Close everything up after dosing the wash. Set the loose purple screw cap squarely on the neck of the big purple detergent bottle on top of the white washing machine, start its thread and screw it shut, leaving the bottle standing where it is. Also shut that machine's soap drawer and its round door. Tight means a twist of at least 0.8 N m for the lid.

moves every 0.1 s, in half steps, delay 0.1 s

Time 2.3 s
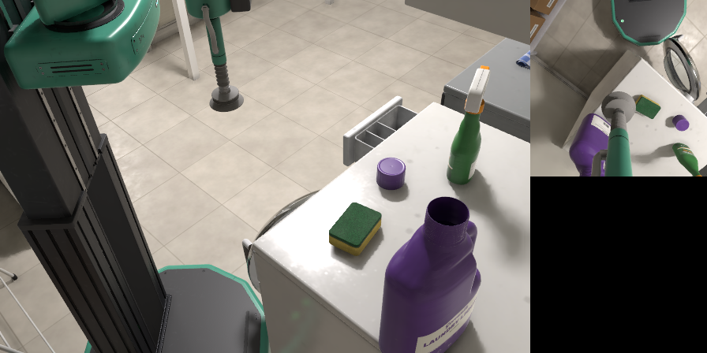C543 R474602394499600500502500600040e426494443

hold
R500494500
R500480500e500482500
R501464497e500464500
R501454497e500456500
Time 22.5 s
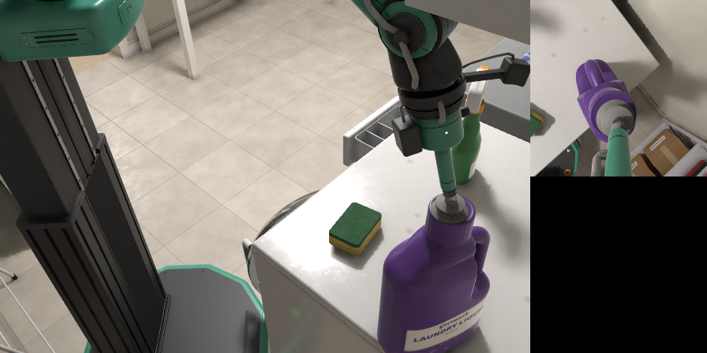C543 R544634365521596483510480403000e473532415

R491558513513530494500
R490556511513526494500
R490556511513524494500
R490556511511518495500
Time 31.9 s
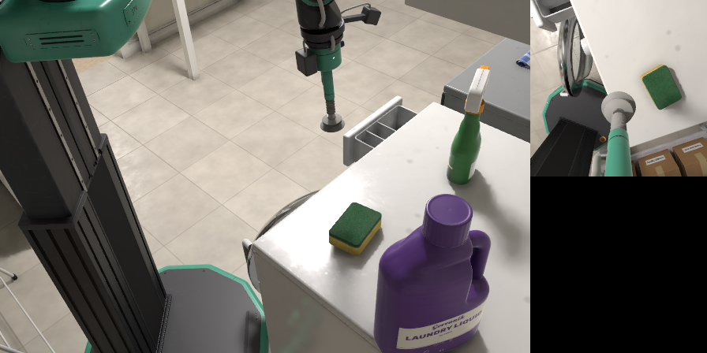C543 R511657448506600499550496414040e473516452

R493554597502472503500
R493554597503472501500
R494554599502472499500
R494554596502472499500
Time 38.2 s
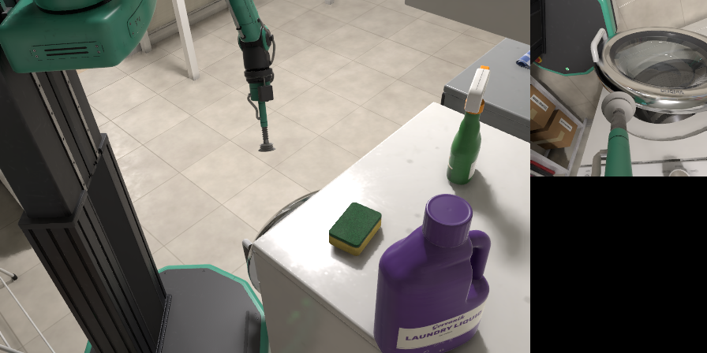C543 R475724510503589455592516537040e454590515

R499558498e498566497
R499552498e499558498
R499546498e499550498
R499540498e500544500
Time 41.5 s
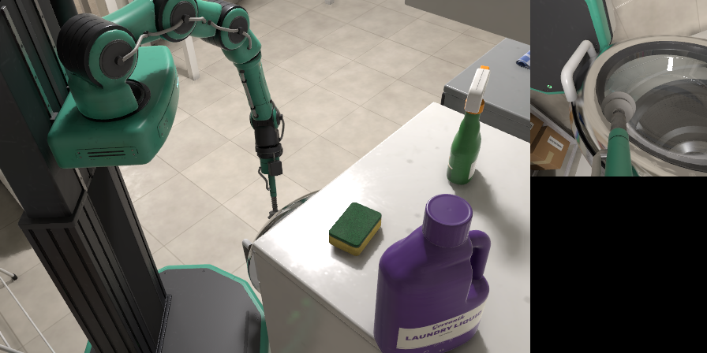C543 R477772496503589455592516537040e461634511

R515498434
R519500436
R524498440
R522498441
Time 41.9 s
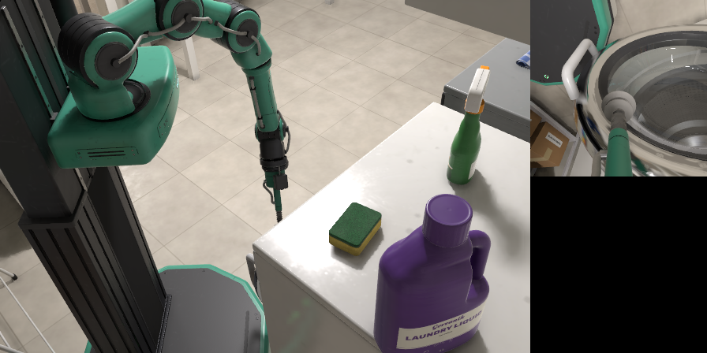C543 R480772483502589455592516537040e467632503

R522498446
R520500454
R517500463
R515498467
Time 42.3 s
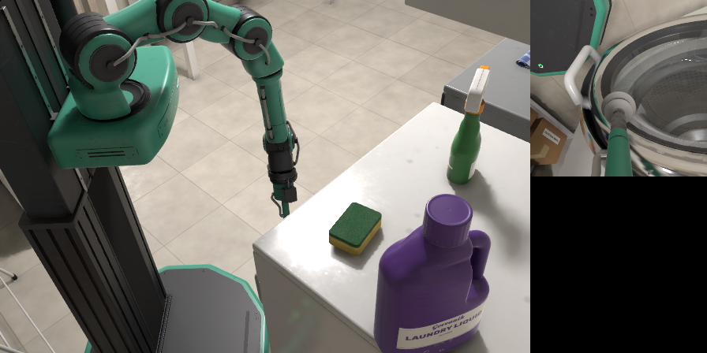C543 R485772472502589455592516537040e472632495

R517498470
R520498471
R520500471
R520498471
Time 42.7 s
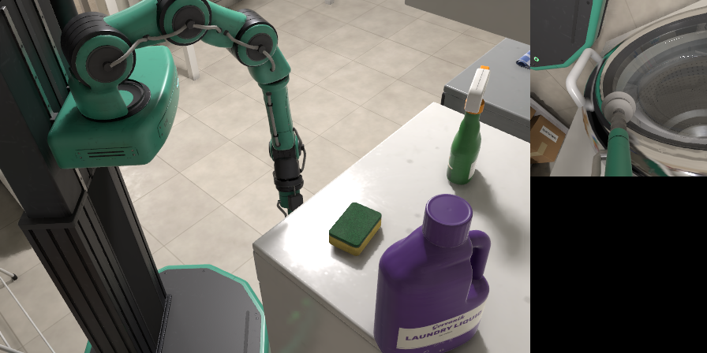C543 R489772466502589455592516537040e475632489

R520498471
R518498472
R514500474
R511498484
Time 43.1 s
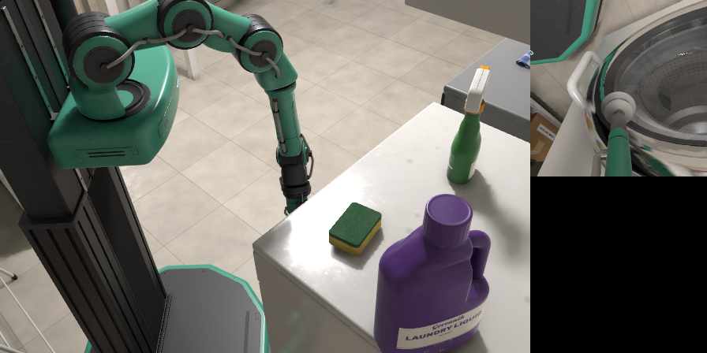C543 R493772460502589455591516537040e478632484

R510494486497500499500
hold
R510494486
R507494489
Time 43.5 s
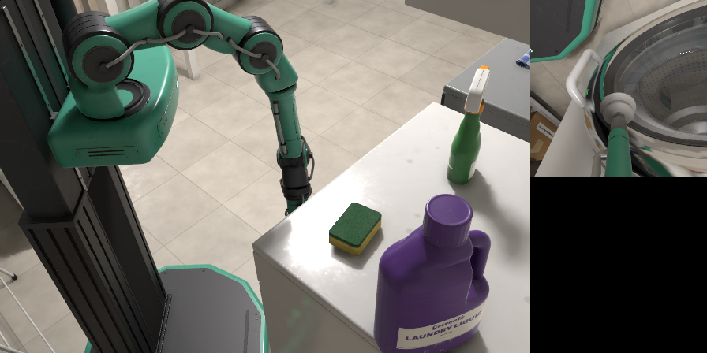C543 R493773459502589455591517537040e478633484

R495490503
R476486522
R450484548
R435478565
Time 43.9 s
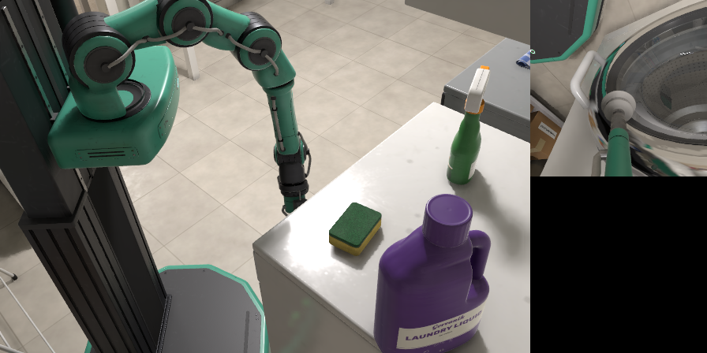C543 R490771462502589454591517537040e477632486

R432462572
R434448568
R444440554
R456440540
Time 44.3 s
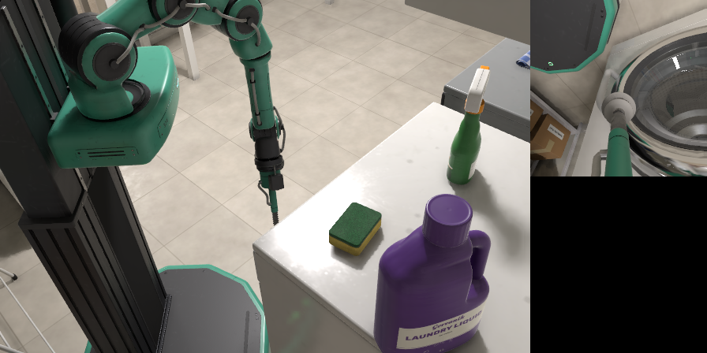C543 R476762477503589454591516538040e468623501

R469452526
R480468517
R490484506
hold
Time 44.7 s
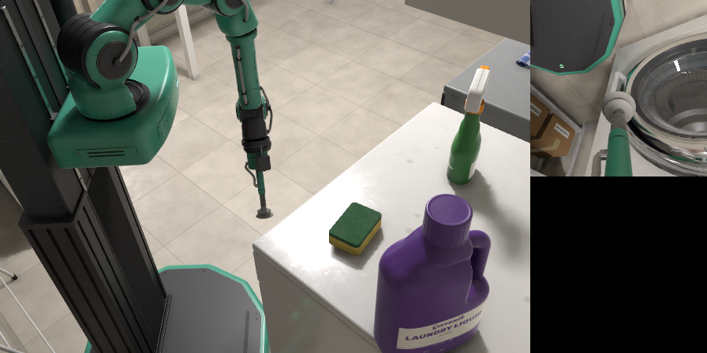C543 R470753483503589454591516537040e463613507

R499498498
hold
hold
hold
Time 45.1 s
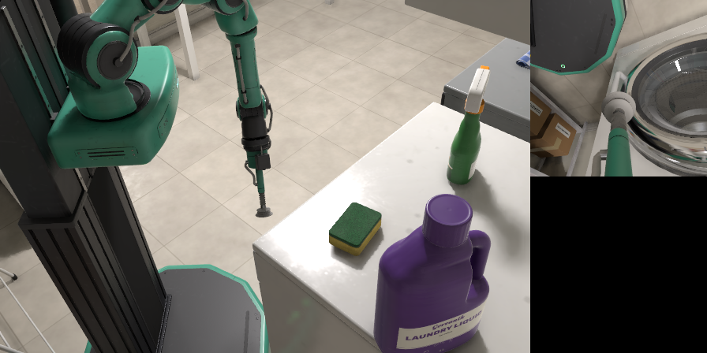C543 R470753483502589454591516537040e462612507

hold
hold
hold
hold
